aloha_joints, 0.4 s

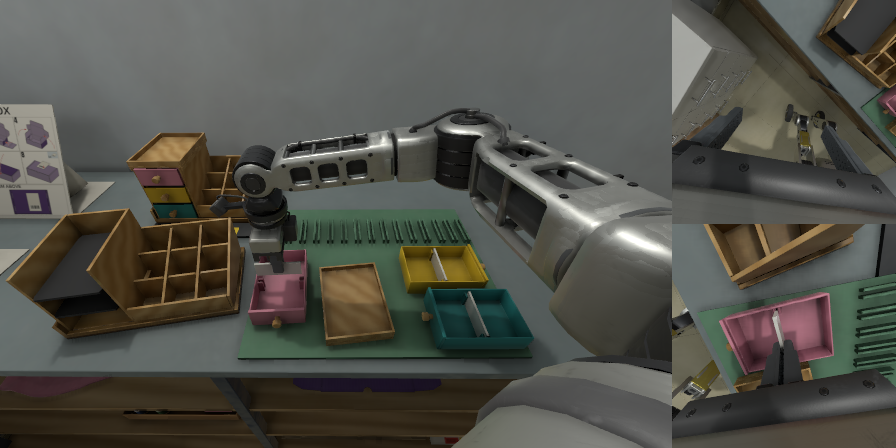R joints 83 30 -95 89 84 -82 -4, 477 -118 925, 0 0 -100, 89 -45 0, 3. L joints 104 67 -78 102 101 -113 38, 401 340 1159, 0 0 -100, 0 -100 0, 110. Torso joints 460. Base. Head -30 41. Camera 113 -42 1341, 65 -37 -66, -49 -87 0
[1.814, 1.161, -1.358, 1.776, 1.767, -1.974, 0.667, 1.00, 1.444, 0.519, -1.652, 1.547, 1.460, -1.427, -0.064, 0.03, 0.460, 0.000, 0.000, 0.000, -0.517, 0.718]

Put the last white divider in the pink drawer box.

[1.812, 1.161, -1.359, 1.776, 1.766, -1.972, 0.666, 1.00, 1.402, 0.517, -1.675, 1.530, 1.428, -1.374, -0.079, 0.00, 0.461, 0.000, 0.000, 0.000, -0.517, 0.718]
